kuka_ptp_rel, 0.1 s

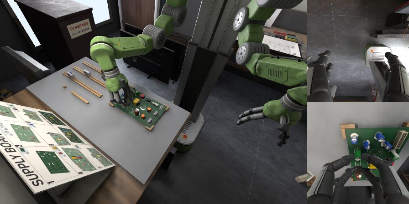R joints 5 3 52 52 147 136 -51, 550 -159 60, 0 31 -95, -100 0 0, 9, tips 19 -13 145, 18 13 145, -18 4 146, -18 -5 146. L joints 32 -36 85 68 69 -158 127, 370 379 117, 0 0 -100, 0 -100 0, 126, tips 18 74 147, 18 -74 147, -18 -74 147, -18 74 147. Torso joints 770. Base. Camera 844 175 579, -56 -33 -76, -57 82 5

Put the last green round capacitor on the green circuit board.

R: PTP_REL {A1 -0.03, A2 -0.13, A3 -0.16, A4 0.14, A5 0.17, A6 -0.26, A7 0.16}
R: GRIP(0.0)
